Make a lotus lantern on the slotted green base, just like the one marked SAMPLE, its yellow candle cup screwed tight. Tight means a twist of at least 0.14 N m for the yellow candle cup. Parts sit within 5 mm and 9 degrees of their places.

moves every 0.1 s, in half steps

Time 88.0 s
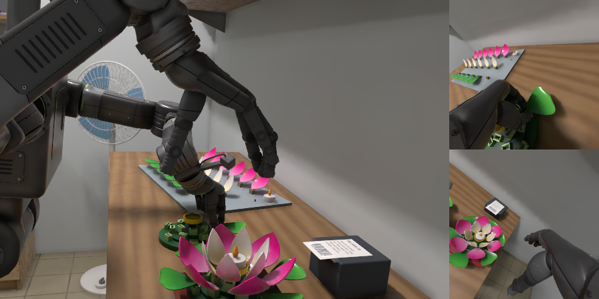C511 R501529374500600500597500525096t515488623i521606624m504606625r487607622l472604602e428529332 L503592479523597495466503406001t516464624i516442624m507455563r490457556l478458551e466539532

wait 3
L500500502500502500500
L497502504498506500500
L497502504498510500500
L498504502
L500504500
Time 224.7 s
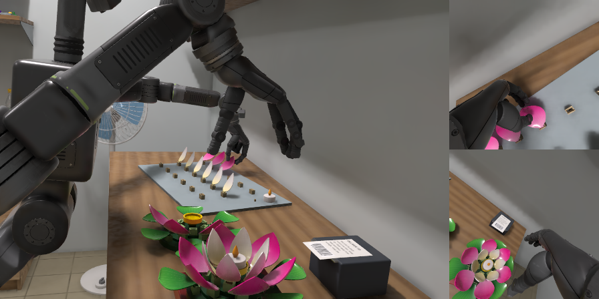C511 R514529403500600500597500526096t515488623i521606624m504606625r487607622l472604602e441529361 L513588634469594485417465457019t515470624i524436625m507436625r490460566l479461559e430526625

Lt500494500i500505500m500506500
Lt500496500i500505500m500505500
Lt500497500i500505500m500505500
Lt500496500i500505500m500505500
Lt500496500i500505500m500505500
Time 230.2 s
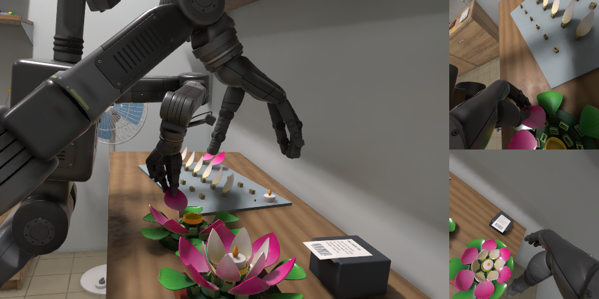C511 R514529403500600500597500526096t515488623i521606624m504606625r487607622l472604602e441528361 L472581505518595476555470422000t515460624i524447626m507447625r490457556l478458551e478519570

hold
hold
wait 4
L498500502
L497504504500500498500
L497508504
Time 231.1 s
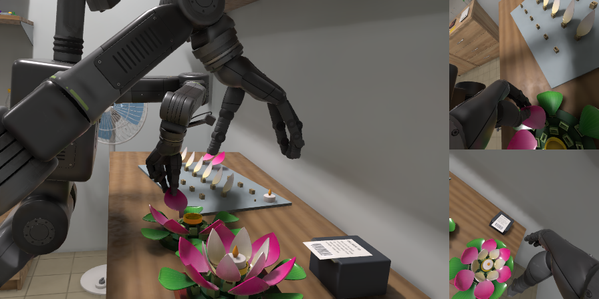C511 R514529403500600500597500526096t515488623i521606624m504606625r487607622l472604602e441529361 L472581505519595476555470422000t515460624i524447626m507447625r490457556l478458551e478519570

L499510504
L500510502
L500512502
L500512500
L500510500
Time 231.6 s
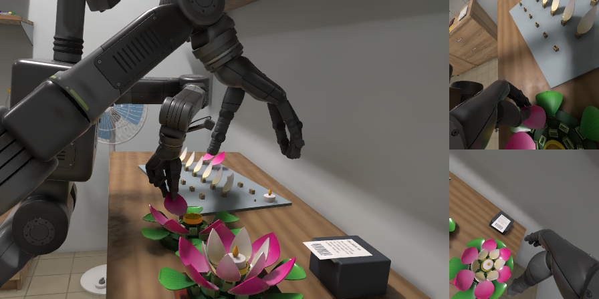C511 R514529403500600500597500526096t515488623i521606624m504606625r487607622l472604602e441529361 L472585505519595476555469422000t515460624i524447626m507447625r490457556l478458551e478521570

L500506500500502500500
L500506502
L500504502
hold
hold
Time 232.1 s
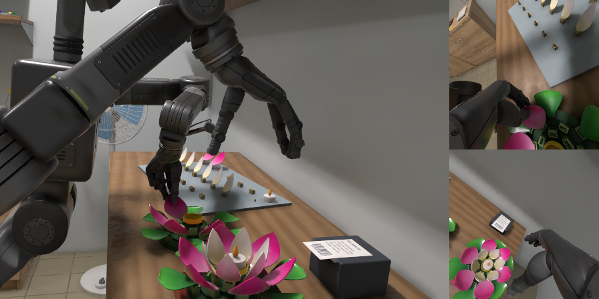C511 R514529403500600500597500526096t515488623i521606624m504606625r487607622l472604602e441529361 L472586505519595476555470422000t515460624i524447626m507447625r490457556l478458551e478522569

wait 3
L497500504
hold
hold
L500498502
hold
Lt500494498i499503499
Lt500498499i500501499m500501499
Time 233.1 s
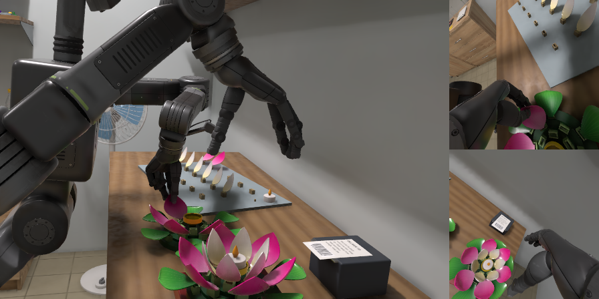C511 R514529403500600500597500526096t515488623i521606624m504606625r487607622l472604602e441529361 L472586505519595476554470422000t515460624i523447626m507447625r490457556l478458551e478522570

Lt500501500i500499500m500499500
Lt500501500
Lt500502500i500498500m500498500
Lt500502500i500497500m500497500
Lt500505500i500494500m500494500r500500501l500500501
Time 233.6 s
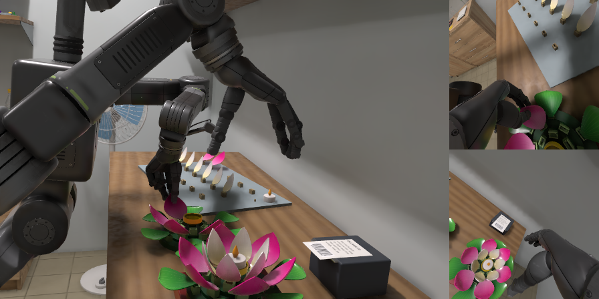C511 R514529403500600500597500526096t515488623i521606624m504606625r487607622l472604602e441529361 L472586505519595476554470422004t515463624i524444625m507444625r490457556l478458551e478522570

Lt500509500i500490500m500490500r500501504l501502503
Lr501503505l501503504
Lr500502506l500501503
Lr500501503l501502503
Lr500500502l500500502
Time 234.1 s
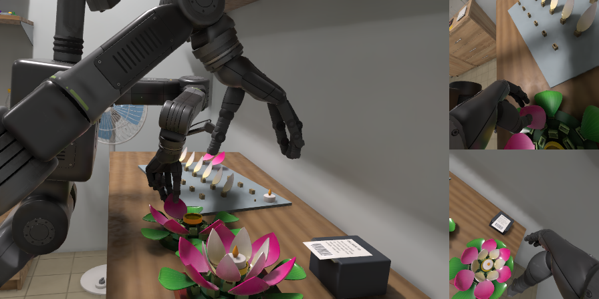C511 R514529403500600500597500526096t515488623i521606624m504606625r487607622l472604602e441529361 L472586505519595476554470422021t515471624i524435625m507435625r490460562l479461556e478522570

L500498502r500500502
L497490504r500500502l500500502
L497478506r500500502
L495462507r500500502l501500502
L494450511500496500500r500500502e497468510
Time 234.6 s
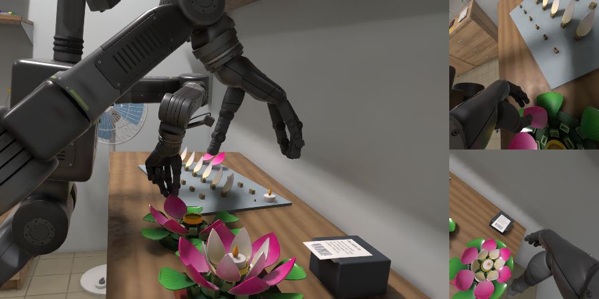C511 R514529403500600500597500526096t515488623i521606624m504606625r487607622l472604602e441529361 L472581506519595476555470422022t515472624i524435625m507435625r490460565l479461559e478520571

L497436538500474500500e485456536
L504426569500446500500
L512438597498426500500
L518464610498418500500
L522482610500414500500e432492607
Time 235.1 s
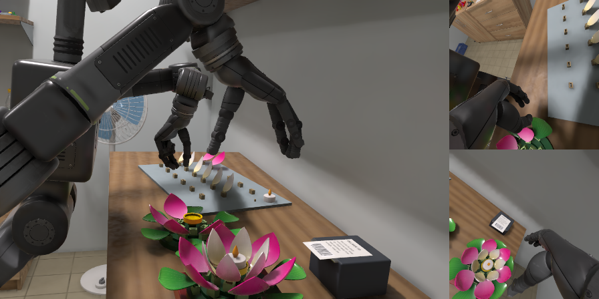C511 R514529403500600500597500526096t515488623i521606624m504606625r487607622l472604602e441529361 L475567527529595489588469463022t515472624i524435625m507435625r490460566l479461559e468512591

L523490604500412500500
L522494596500414500500
L523496594500414498500
L523498592500414498500e428502562
L524498588500414498500e429500554
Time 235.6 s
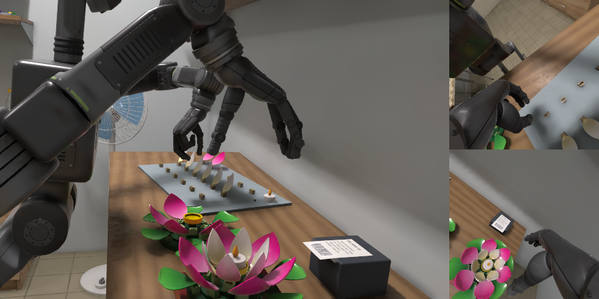C511 R514529403500600500597500526096t515488623i521606624m504606625r487607622l472604602e441529361 L482566553529595513588468536022t515472624i524435625m507435625r490460566l479461559e449513613

L524498586500416500500e435504545
L524496586500416500500e438502537
L524498584500414498500
L522496584502414498500
L522498586502414498500
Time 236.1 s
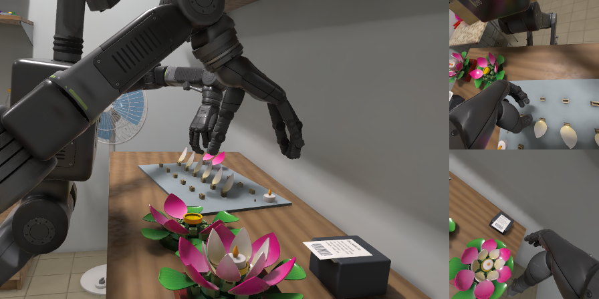C511 R514529403500600500597500526096t515488623i521606624m504606625r487607622l472604602e441529361 L487566575512595530537467587022t515472624i524435625m507435625r490460566l479461559e433514623

L524498586500414498500
L526498587500416498500e457500516
L524498584500416500500
L526496587502414498500
L526496589502416498500
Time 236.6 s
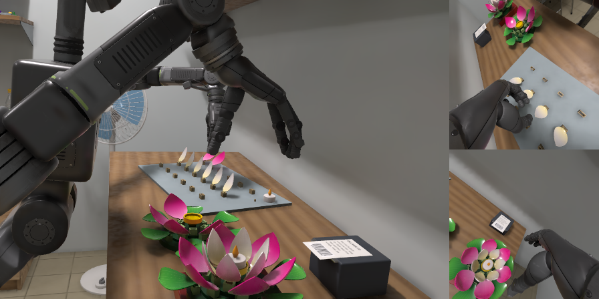C511 R514529403500600500597500526096t515488623i521606624m504606625r487607622l472604602e441529361 L494565597488594531465467588022t515472624i524435625m507435625r490460566l479461559e422515628

L525498593502414500500
L523498592500414500500e481496505
L525498595502414500500e486492502
L526496599502416498500e494494501
L526498601502416498500
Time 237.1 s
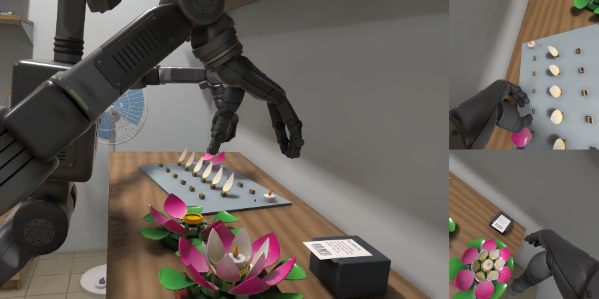C511 R514529403500600500597500526096t515488623i521606624m504606625r487607622l472604602e441529361 L500565622469594513414466538022t515472624i524435625m507435625r490460566l479461559e418514629

L525500607502414500500
L526506613502414500500
L525516617502416500500
L521534606500424500500e538506491
Re500500500 L513550589500434500500e536510491
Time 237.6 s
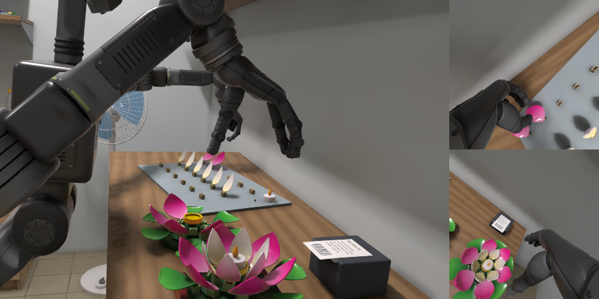C511 R514529403500600500597500526096t515488623i521606624m504606625r487607622l472604602e441529361 L506570649468594488411466470022t515472624i524435625m507435625r490460566l479461559e424515627

L504548555502456500500
L499532518502480500500
L496520501
L498504498502500498500
hold
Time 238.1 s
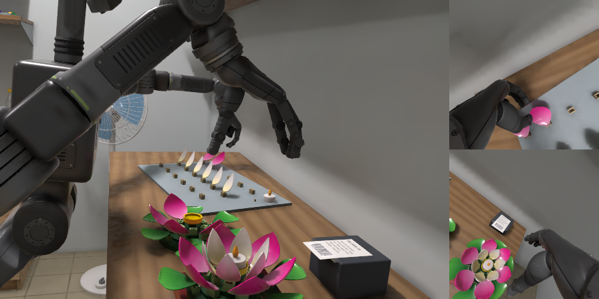C511 R514529403500600500597500526096t515488623i521606624m504606625r487607622l472604602e441529361 L506576653470594485416466457022t515472624i524435625m507435625r490460566l479461559e426517627

L500498498
hold
hold
hold
L500498498
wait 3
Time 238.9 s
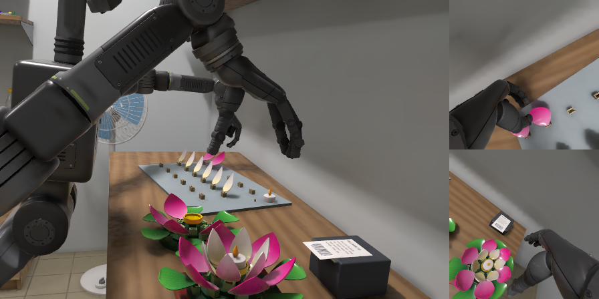C511 R514529403500600500597500526096t515488623i521606624m504606625r487607622l472604602e441529361 L506576653470594485416466457022t515472624i524435625m507435625r490460566l479461559e426517627

L498516498500500502500
L497534495498500502500
L495542495
L493538495
L492532497
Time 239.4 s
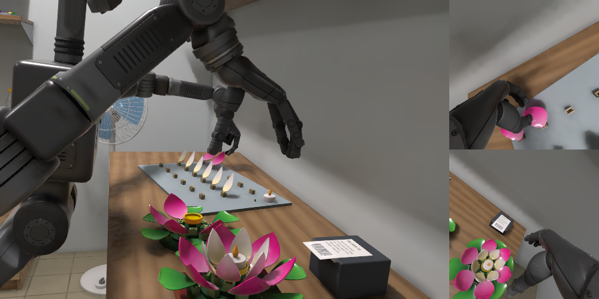C511 R514529403500600500597500526096t515488623i521606624m504606625r487607622l472604602e441529361 L505585652469594484416465458022t515472624i524435625m507435625r490460566l479461559e426520627

L494526497
L496518497
L498508500
hold
L500500500
Lt500498500i500503500m500502500
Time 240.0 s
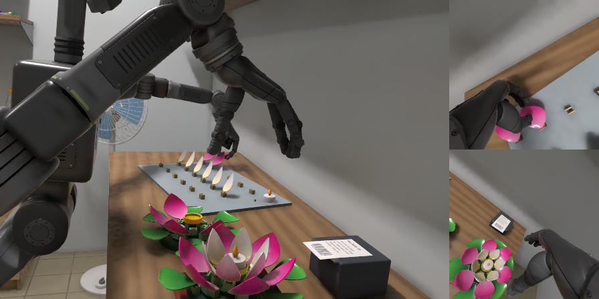C511 R514529403500600500597500526096t515488623i521606624m504606625r487607622l472604602e441529361 L505588652469594484416465457022t515472624i524435625m507435625r490460566l479461559e425522627

Lt500496500i500505500m500505500
Li500505500
Lt500496500i500505500m500505500
L498498500t500497500i500505500m500505500
Lt500497500i500505500m500505500
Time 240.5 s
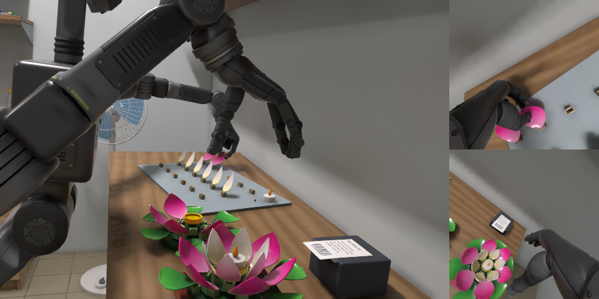C511 R514529403500600500597500526096t515488623i521606624m504606625r487607622l472604602e441529361 L504588652469594484416465457009t515466624i524443626m507443625r490460566l479461559e425522627

Lt500497500i500506500m500505500
Lt500496500i500506500m500505500
L500498500t500496500m500505500
Lt500496500
Lt500499499i499502499m499501499
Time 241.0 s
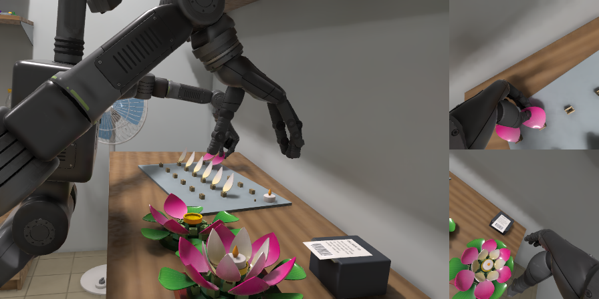C511 R514529403500600500597500526096t515488623i521606624m504606625r487607622l472604602e441529361 L504588652469594484416465457000t515463625i524448626m507448626r490460566l479461559e425522627

Lt501495498i499504498m499502498r500500499l500500499
Lt501492497i499505498m499504498r500500497l500500497
L500496500l501500497
L500492500r500500497
L500486500r500500497l501499497
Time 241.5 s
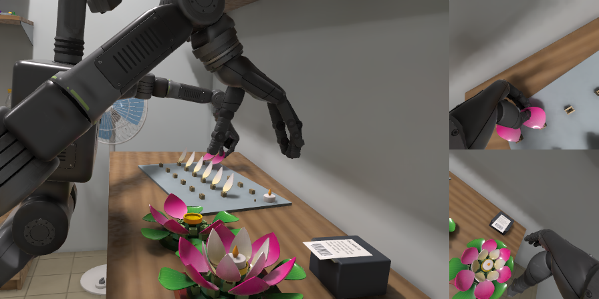C511 R514529403500600500597500526096t515488623i521606624m504606625r487607622l472604602e441529361 L505587652469594484416465457000t515462624i524450625m506449625r490460563l479461556e425522627

L498480500
L498476500r500500497
L498476500r500500497l500500498
L500484500
L500492500
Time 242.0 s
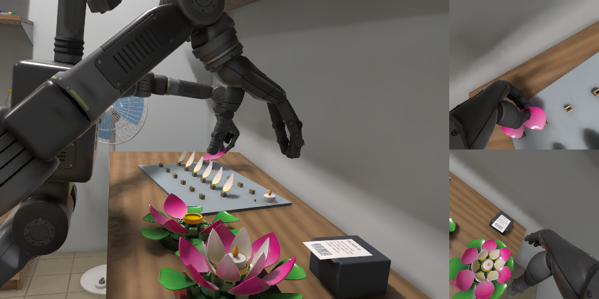C511 R514529403500600500597500526096t515488623i521606624m504606625r487607622l472604602e441529361 L504583652469594484416465457000t515462624i524450625m506449625r490460559l479460553e424520627

Lr500499498l500499499e500490498
hold
hold
Lr499499499l500499499
hold
L500496500
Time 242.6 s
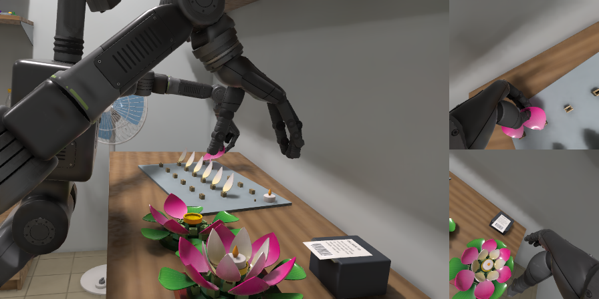C511 R514529403500600500597500526096t515488623i521606624m504606625r487607622l472604602e441529361 L504583652469594484416465457000t515462624i524450625m506449625r490459557l478459551e425519627

L500482498t500492498r500498499
L499464492500498500500
L497440465500494500500
L496426433500490500500
L497434396500486500500
